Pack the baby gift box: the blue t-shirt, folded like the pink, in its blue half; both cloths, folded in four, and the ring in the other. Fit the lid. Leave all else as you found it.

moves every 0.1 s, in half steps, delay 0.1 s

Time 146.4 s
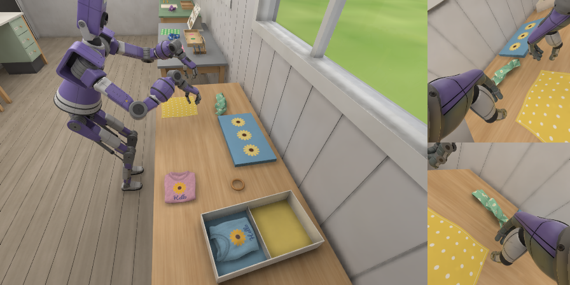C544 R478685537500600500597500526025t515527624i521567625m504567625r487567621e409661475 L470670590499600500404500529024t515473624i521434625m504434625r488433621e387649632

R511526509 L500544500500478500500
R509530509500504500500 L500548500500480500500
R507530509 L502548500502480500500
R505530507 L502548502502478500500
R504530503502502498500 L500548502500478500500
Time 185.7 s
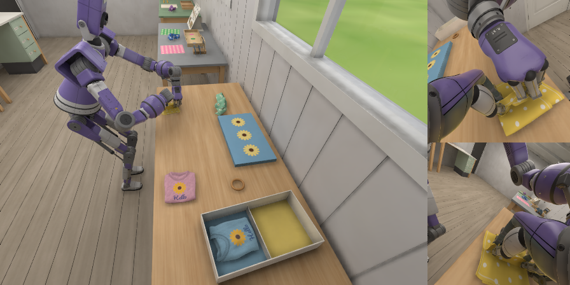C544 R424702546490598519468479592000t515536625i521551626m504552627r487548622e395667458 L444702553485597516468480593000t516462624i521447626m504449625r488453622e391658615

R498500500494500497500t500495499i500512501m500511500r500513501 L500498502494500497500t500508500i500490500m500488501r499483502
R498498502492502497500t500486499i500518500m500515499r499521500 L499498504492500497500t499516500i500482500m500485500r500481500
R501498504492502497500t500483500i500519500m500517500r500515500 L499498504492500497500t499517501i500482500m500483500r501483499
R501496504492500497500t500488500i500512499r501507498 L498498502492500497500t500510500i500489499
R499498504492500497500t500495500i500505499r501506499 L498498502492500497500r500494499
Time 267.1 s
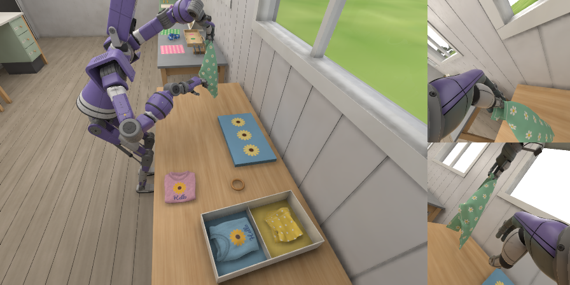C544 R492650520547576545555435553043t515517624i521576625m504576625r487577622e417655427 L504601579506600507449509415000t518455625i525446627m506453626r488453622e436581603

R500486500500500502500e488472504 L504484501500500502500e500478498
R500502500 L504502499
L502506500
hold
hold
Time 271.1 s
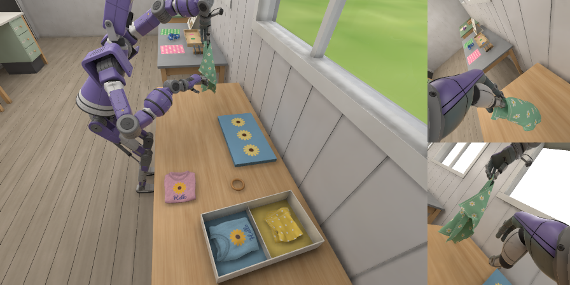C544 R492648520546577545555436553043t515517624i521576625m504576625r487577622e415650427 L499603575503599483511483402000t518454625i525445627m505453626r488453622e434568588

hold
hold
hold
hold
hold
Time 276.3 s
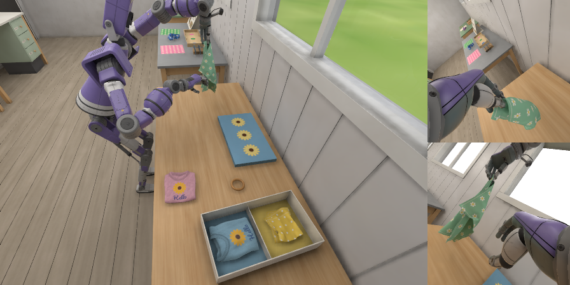C544 R492648520546577545555436553043t515517624i521576625m504576625r487577622e415650427 L499603575502599483511483402000t518454625i525445627m505453626r488453622e434568588

L500500500498510500500
L498500500498512500500
L498500500500514500500
L500500498500516500500
L500500498500518500500
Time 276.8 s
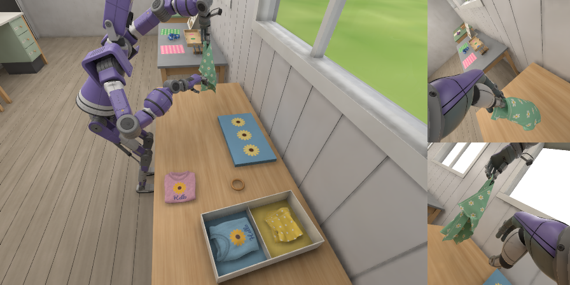C544 R492648520546577545555436553043t515517624i521576625m504576625r487577622e415650427 L499604575501598482501482402000t518454625i525445627m505453626r488453622e433567591

L500500500500520500500
L498500500500522500500
L498500500500524500500
L498500498500526500500
L498502498500528500500
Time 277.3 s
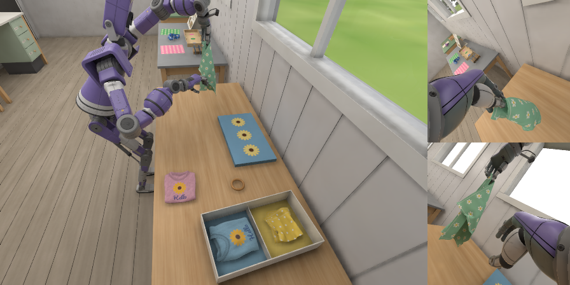C544 R492648520546577545555436553043t515517624i521576625m504576625r487577622e415650427 L499604575497598483483483403000t518454625i525445627m505453626r488453622e431566595

L500502498500530500500
L500500498500534500500e487490524
L498500498500534500500
L498500498500534500500
L498502498498536500500
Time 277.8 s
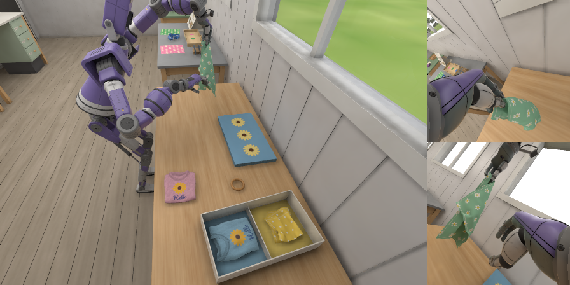C544 R492648520546577545555436553043t515517624i521576625m504576625r487577622e415649427 L498604574492599485456483412000t519454625i525445627m505453626r488453622e429564601

L498500498498536500500
L498500498500536500500
L498500498500536500500
R500500500 L498502498500536500500
L498502498500536500500e489502524
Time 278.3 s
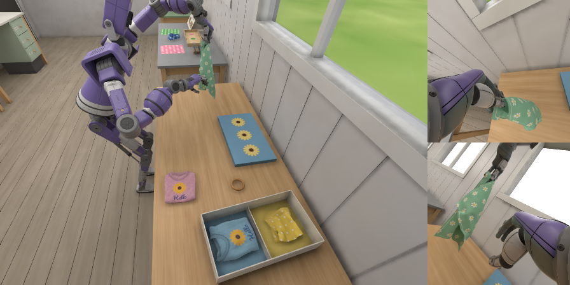C544 R492648520546577545555436553043t515517624i521576625m504576625r487577622e415649427 L497604574487598488430483431000t519453625i525445627m505453626r488453622e427565609

L498502498498536500500
L498500498498536500500
L498500498500536500500
L498502498500538500500
L498502498500536500500
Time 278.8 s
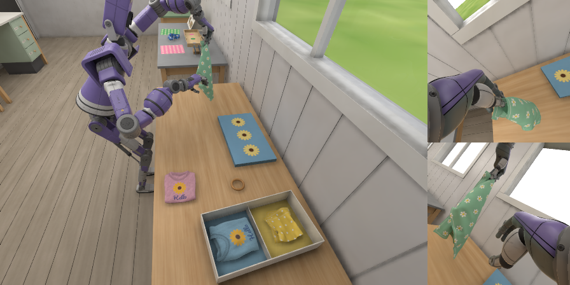C544 R492648520546577545555436553043t515517624i521576625m504576625r487577622e415649427 L497604573484598493411482458000t519453625i525445627m505453625r488453622e425567615

L498500498500536500500
L497500496500536500500e494508517
L497502496498536500500
L498500498498536500500
L498502498500536500500
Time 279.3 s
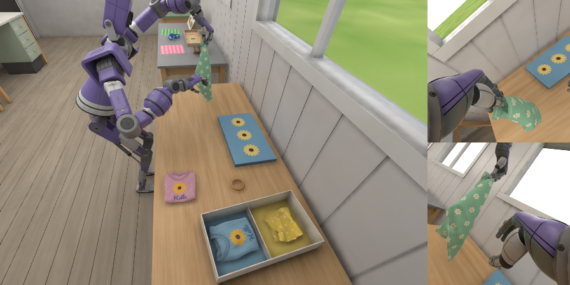C544 R492648520546577545555436553043t515517624i521576625m504576625r487577622e415649427 L496605573483598498402483490000t519453625i525445627m505453625r488453622e424570620

L498500498500536500500
L496502497500536500500
L496500497500536500500
L498502498500536500500e503510506
L498500498498536500500
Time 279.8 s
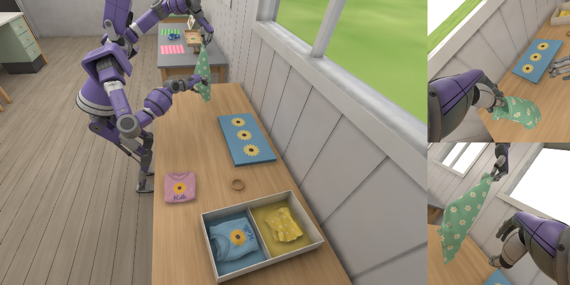C544 R492648520546577545555436553043t515517624i521576625m504576625r487577622e415649427 L495605572483598504404483524000t519453625i525445627m505454625r488453622e425574623

L498500498498536500500
L496502499500536500500
L496502499500536500500
L496500497500536500500
L497502496500536500500
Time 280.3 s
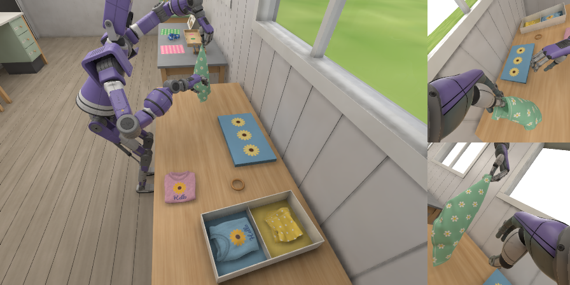C544 R492648520546577545555436553043t515517624i521576625m504576625r487577622e415650427 L494605572486599509418483554000t519453625i525444627m505454625r488453622e426577624

L497502496500536502500e507506493
L498502498500534502500
L496500499500534500500
L496502499500534500500
L498500498500532500500
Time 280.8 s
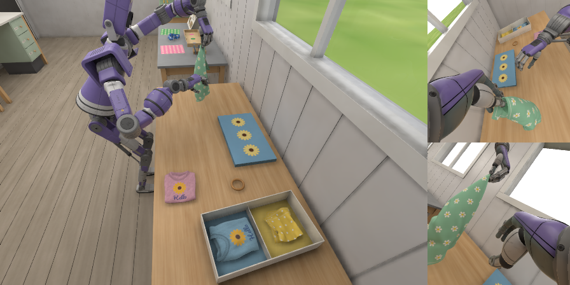C544 R492648520546577545555436553043t515517624i521576625m504576625r487577622e415649427 L494606572489599513439483578000t519453625i525444627m505454625r488453622e429580623

L498500498500528500500
L497500496500526500500
L498502498500526500500
L498502498500524500500
L498500498500520500500
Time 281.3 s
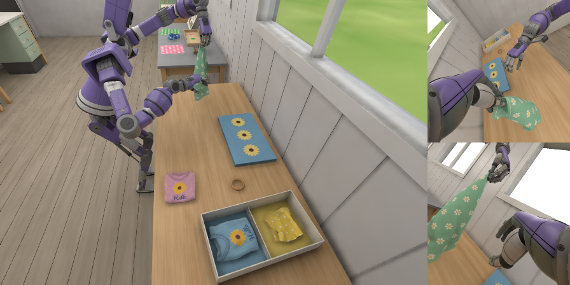C544 R492648520546577545555436553043t515517624i521576625m504576625r487577622e415649427 L493606571493599516462483591000t519453625i525444627m505454625r488453622e431582620

L498500500500518500500
L498500500502516502500
L498500498502514502500
L498500498500512500500
L500500500500510500500
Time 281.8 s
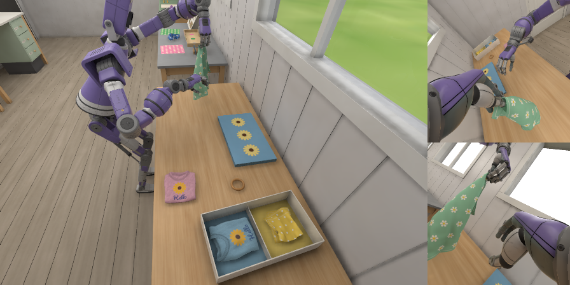C544 R492648520546577545555436553043t515517624i521576625m504576625r487577622e415649427 L493606571496598517479482596000t519453625i525444627m505454625r488453622e433583617

L500500500500510500500
L498500500500508500500
hold
L500500500
hold
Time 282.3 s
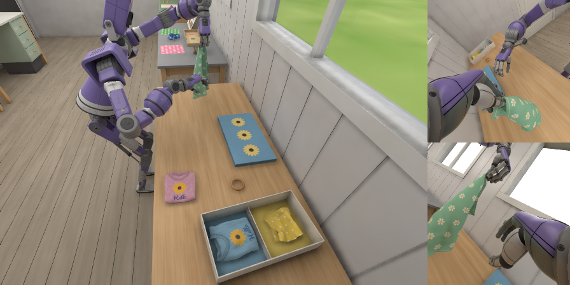C544 R492648520546577545555436553043t515517624i521576625m504576625r487577622e415649427 L492606571497598517485483597000t519453625i525444627m505454625r488453622e434584617

hold
hold
hold
hold
hold
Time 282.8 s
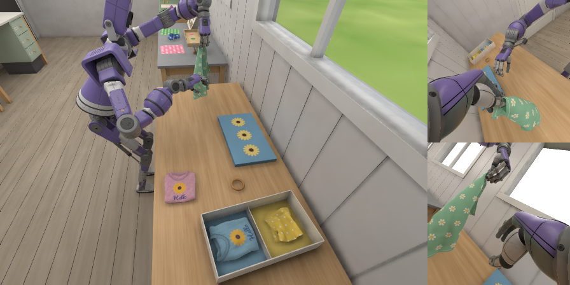C544 R492648520546577545555436553043t515517624i521576625m504576625r487577622e415649427 L492606571497598517485483597000t519453625i525444627m505454625r488453622e434584617

hold
hold
hold
hold
hold
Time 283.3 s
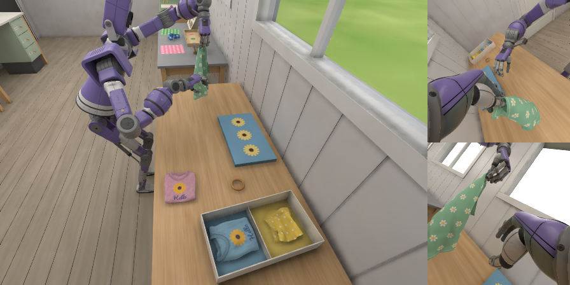C544 R492648520546577545555436553043t515517624i521576625m504576625r487577622e415649427 L492606571497598517485483597000t519453625i525444627m505454625r488453622e434584616

hold
hold
hold
hold
R502500502503498504500
R507500505503498508500
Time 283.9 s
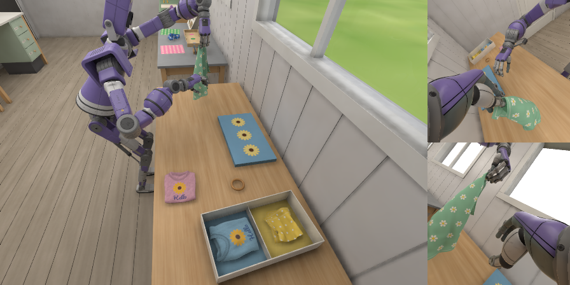C544 R492648520546577545555436553043t515517624i521576625m504576625r487577622e415649427 L492606571497598517485483597000t519453625i525444627m505454625r488453622e434584616

R513500506506496511500
R515500508508496515500
R520502512511494521500
R522502515512492527500
R528502516514492528500
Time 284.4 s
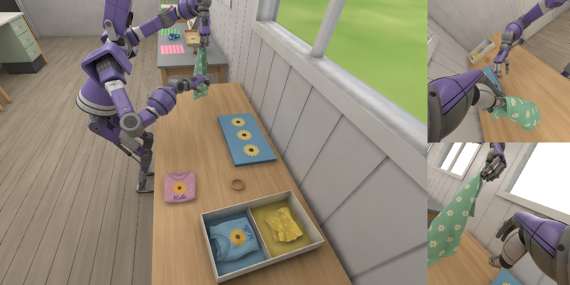C544 R494648522535579551561440551043t515517624i521576625m504576625r487577622e420648429 L492606571497598517485483597000t519453625i525444627m505454625r488453622e434584616

R528502516516492530500
R530502516516490532500
R531502518516490532500
R531502518516492530500
R529504518516492530500
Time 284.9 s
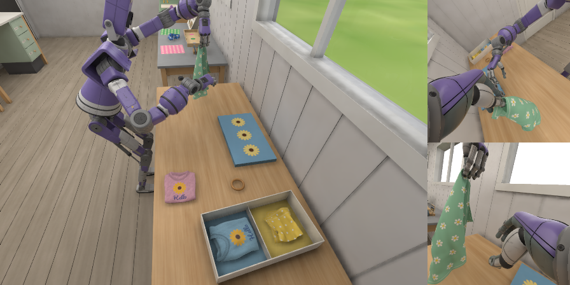C544 R501649527508577564572451550043t515517624i521576625m504576625r487577622e429648436 L492606571497598517485483597000t519453625i525444627m505454625r488453622e434584616

R529502518516490530500
R531504518516490532500
R531504518514492532500
R529506518514492532500
R529504518514492530500
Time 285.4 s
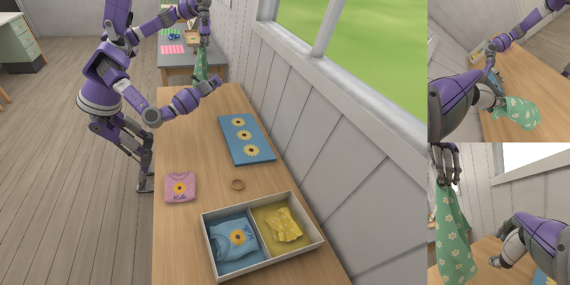C544 R508649532481564574580466550043t515517624i521576625m504576625r487577622e438650447 L492606571497598517485483597000t519453625i525444627m505454625r488453622e434584617

R529506518516492530500
R529506520516492530500
R529506518514492530500
R529504518514490530500
R527506521514490530500
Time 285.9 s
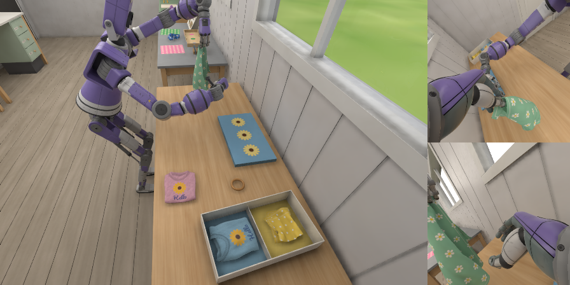C544 R515650538458544579583482553043t515517624i521576625m504576625r487577622e447649462 L492606571497598517485483597000t519453625i525444627m505454625r488453622e434584616

R527506521514492528500
R524506517514494526500
R520504514511494523500
R516504512508496517500
R511504509506498511500
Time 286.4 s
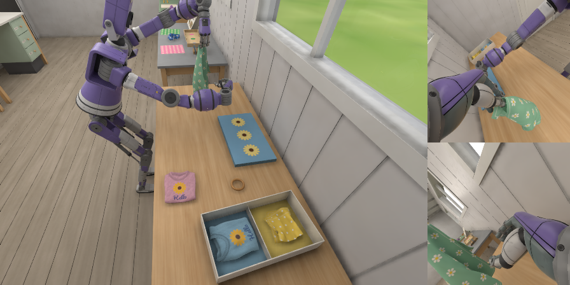C544 R521650543443519580581497559043t515517624i521576625m504576625r487577622e457638481 L493606571497598517485483597000t519453625i525444627m505454625r488453622e434584616

R507504505503498508500
R502500502501498504500
hold
hold
hold
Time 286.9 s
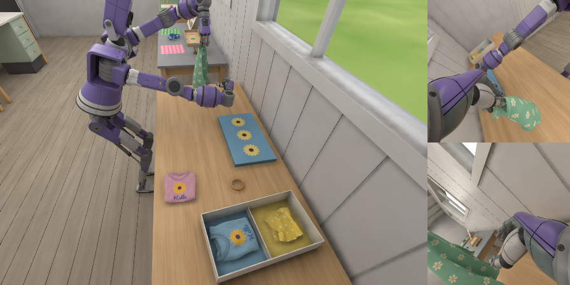C544 R522650544441514579580499560043t515517624i521576625m504576625r487577622e460631487 L492606571497598517485483597000t519453625i525444627m505454625r488453622e434584616

R499498506
R496494517500498502500
R492490529500494502500
R487484538502492502500
R484484544502492502500
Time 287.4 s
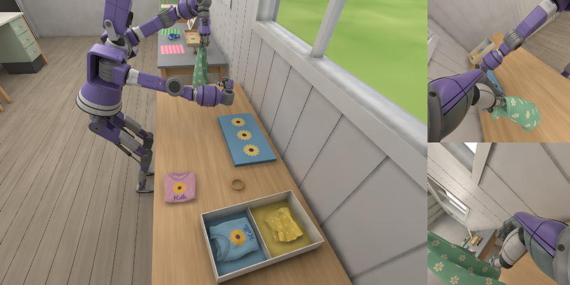C544 R521649547439514578579500561043t515517624i521576625m504576625r487577622e460631489 L492606571497598517485483597000t519453625i525444627m505454625r488453622e434584616

R480484547502492502500
R478486547502492502500
R476490548502492502500
R472494548504490503500
R470498546503492504500e495518509
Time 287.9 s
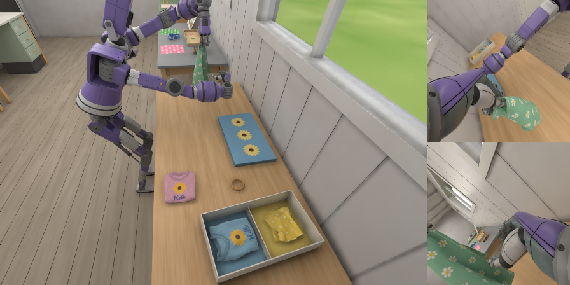C544 R516645559433512573574500568043t515517624i521576625m504576625r487577622e459635492 L492606571497598517485483597000t519453625i525444627m505454625r488453622e434584616

R469500544e489532491
R465502541500498500500e484544482
R464504537
R464506533
R473504524
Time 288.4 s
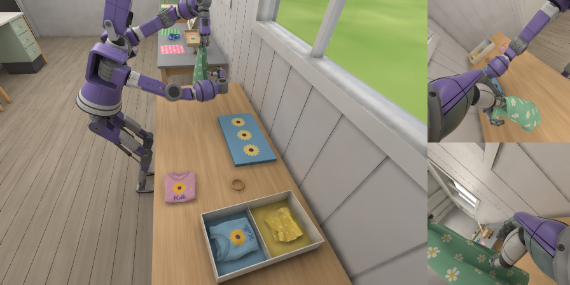C544 R507645571430510570571500571043t515517624i521576625m504576625r487577622e455643491 L492606571497598517485483597000t519453625i525444627m505454625r488453622e434584617

R482504514
R491500505
hold
R500500500
hold
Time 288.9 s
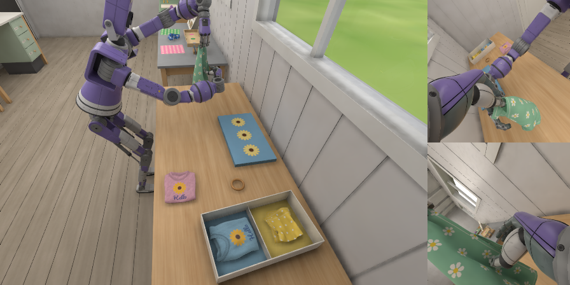C544 R502646574430510571571500571043t515517624i521576625m504576625r487577622e453648490 L492606571497598517485483597000t519453625i525444627m505454625r488453622e434584617

Rt500504500i500498500m500498500r500497500
Rt500506500i500496500m500495500r500495500
Rt500506500r500495500
Rt500505500i500496500m500495500r500495500
Rt500504500i500497500m500496500r500495500
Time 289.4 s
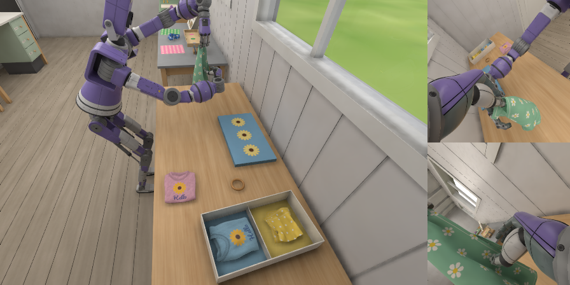C544 R502646574430510571571500571035t515522624i521572625m504572625r487572622e453648490 L492606571497598517485483597000t519453625i525444627m505454625r488453622e434584617

Rt500504500i500497500m500496500r500495500
Rt500504500i500497500m500495500r500495500
Rt500504500i500497500m500495500r500495500
Rt500504500i500497500m500495500r500495500
Rt500504500i500497500m500495500r500495500
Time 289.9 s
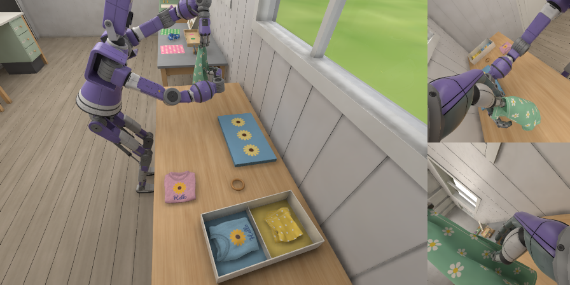C544 R502646574430510571571500571023t515528624i521568625m504565625r487565622e453648490 L492606571497598517485483597000t519453625i525444627m505454625r488453622e434584617

Rt500504500i500497500m500495500r500495500
Rt500505500i500497500m500495500r500495500
Rt500505500i500497500m500495500r500495500
Rt500505500i500497500m500495500r500495500
Rt500505500i500497500m500495500r500495500
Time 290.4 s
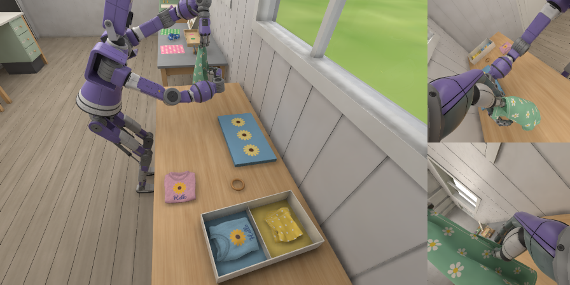C544 R502646574430510571571500571010t515535625i521563625m504557625r487557622e453648490 L492606571497598517485483597000t519453625i525444627m505454625r488453622e434584617

Rt500505500i500497501m500495500r500495500
Rt500505500i500496501m500495500r500495500
Rt500506500i500495500m500495500r500495500
Rt499505500i500493500m500496500
Rt499506499i500493499
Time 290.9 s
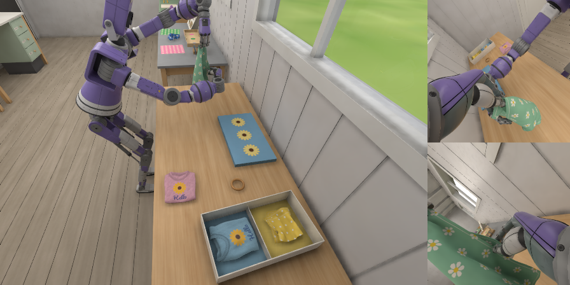C544 R502646574430510571571500571000t516542625i521557626m503550626r487549622e453648490 L492606571497598517485483597000t519453625i525444627m505454625r488453622e434584617

Ri500493499
Ri500492498
Rt500507498i499496498m501497498
Rt501519494i499490496m501494497
Rt502530488i498484493m501490495
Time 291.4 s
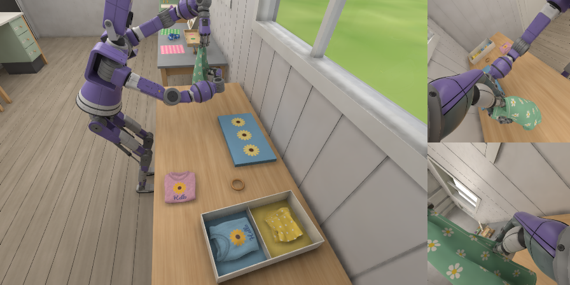C544 R502646574430510571571500571000t515541626i522554626m503549627r487547622e453648490 L492606571497598517485483597000t519453625i525444627m505454625r488453622e434584617

Rt504537482i498479490m502488493
hold
Rt504534483
hold
R498500502m503489494
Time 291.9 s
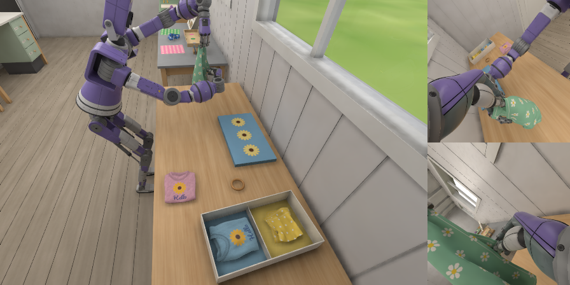C544 R502646574430510571571500571000t515546625i521555626m502548626r487547622e453648490 L492606571497598517485483597000t519453625i525444627m505454625r488453622e434584617

hold
R500502500
hold
hold
hold
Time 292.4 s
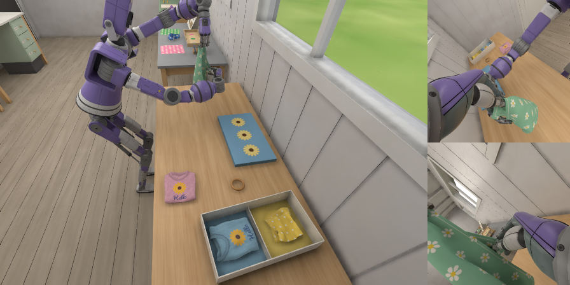C544 R503646574430510571571500571000t518546625i521557627m507549627r487547622e453648490 L492606571497598517485483597000t519453625i525444627m505454625r488453622e434584617

R500500500
hold
hold
hold
hold
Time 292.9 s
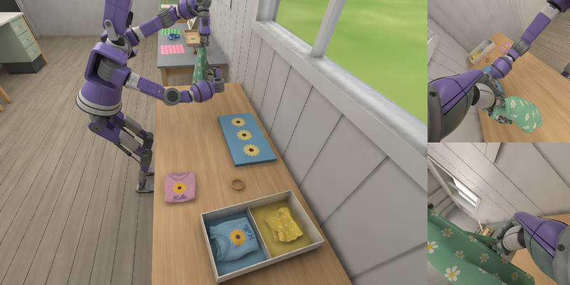C544 R502646575430510570571500571000t519545625i520557627m507547626r487547622e453648490 L492606571497598517485483597000t519453625i525444627m505454625r488453622e434584617

hold
hold
hold
hold
hold
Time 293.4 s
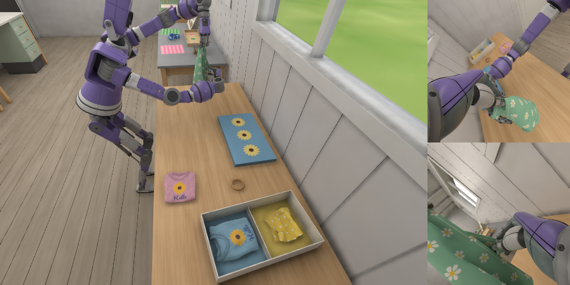C544 R502646574430510571571500571000t519544625i520557627m507547626r487547622e453648490 L492606571497598517485483597000t519453625i525444627m505454625r488453622e434584617

hold
hold
hold
hold
hold
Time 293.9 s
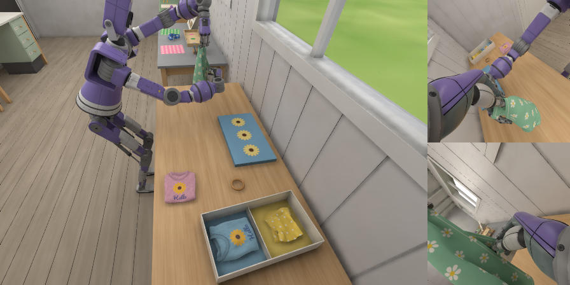C544 R502646574430510571571500571000t519544625i520557627m507547626r487547622e453648490 L492606571497598517485483597000t519453625i525444627m505454625r488453622e434584617

hold
hold
hold
hold
hold
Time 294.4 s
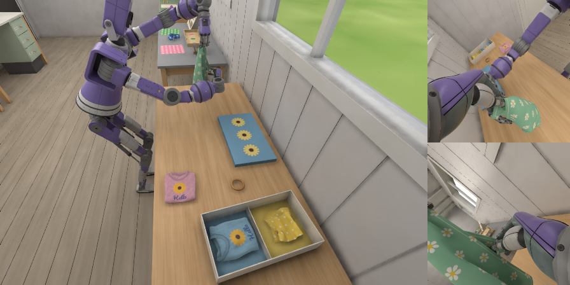C544 R502646574430510571571500571000t519544625i520557627m507547626r487547622e453648490 L492606571497598517485483597000t519453625i525444627m505454625r488453622e434584617

hold
hold
hold
hold
hold
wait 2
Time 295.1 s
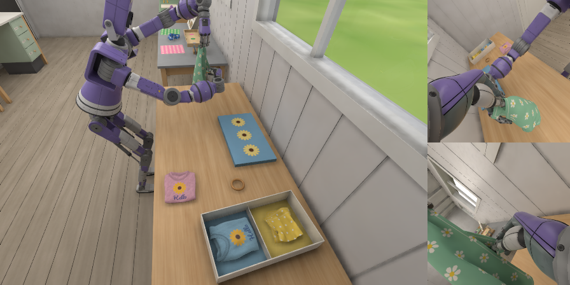C544 R502646574430510571571500571000t519544625i520557627m507547626r487547622e453648490 L492606571497598517485483597000t519453625i525444627m505454625r488453622e434584617

hold
hold
hold
hold
hold
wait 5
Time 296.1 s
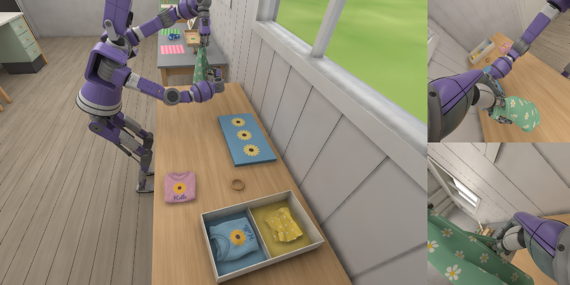C544 R502646574430510571571500571000t519544625i520557627m507547626r487547622e453648490 L492606571497598517485483597000t519453625i525444627m505454625r488453622e434584617

hold
hold
hold
hold
hold
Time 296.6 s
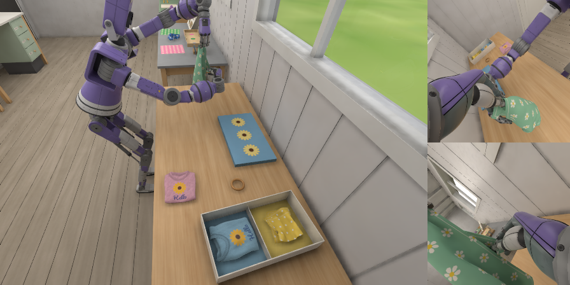C544 R502646574430510571571500571000t519544625i520557627m507547626r487547622e453648490 L492606571497598517485483597000t519453625i525444627m505454625r488453622e434584617

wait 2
R500498500500500498500 L498500500500504500500
R500498500499498496500 L496502499500506500500e498494500
R500496500497496494500 L496502497500508500500
R498494500497496494500 L494500499500510500500
R498492500497496492500 L492502499500514500500
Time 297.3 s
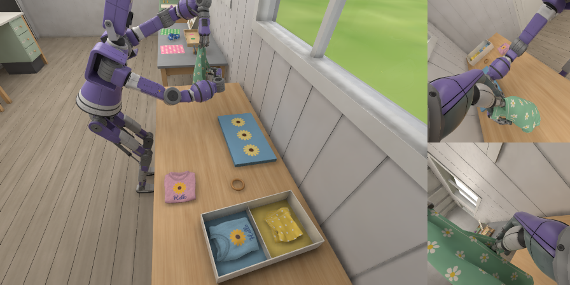C544 R502646574429512569570499572000t519544625i520557627m507547626r487547622e454647490 L492606571498598517488483598000t519453625i525444627m505454625r488453622e434583617

R500492500497494490500 L490504497500516500500
R500490500494492489500 L487504496500518500500
R498490500494492487500 L487502496500518500500
R496490501494492487500 L487504496500522500500
R498486500494492485500 L485504496500524500500
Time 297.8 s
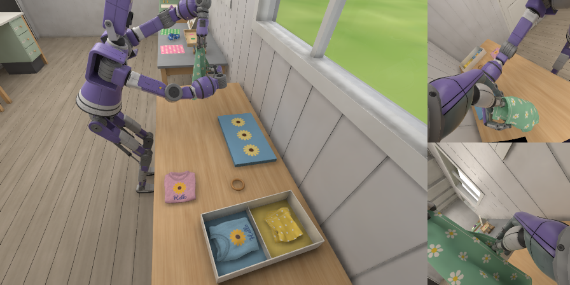C544 R502643574427521565565495576000t519545625i520557627m507547626r487547622e456642492 L489607570501598517503483598000t519453625i525444627m505454625r488453622e434584617

R498486500494490483500 L483504496498526502500
R498484500495490480500 L481504496498530502500
R496484501495490478500 L481506494500532500500
R496482501493490479500 L479506495500532500500
R496484501493488479500 L479506495500532500500e502502498
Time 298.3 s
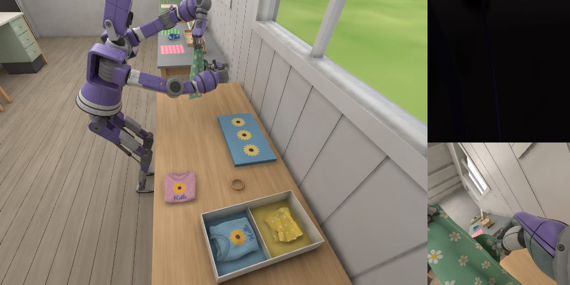C544 R501640574427537557557489581000t519545625i520557627m507547626r487547622e458636494 L485608569505599516528483595000t519453625i525444627m505454625r488453622e435586616

R496482501495488478500 L479506495500534500500e501498496
R496482501497490476500 L479506495500534502500
R496484501497490476500 L479506493500534502500
R496482499497490478500 L479504493500534500500
R494482501497490478500 L479506495500534500500e498496498
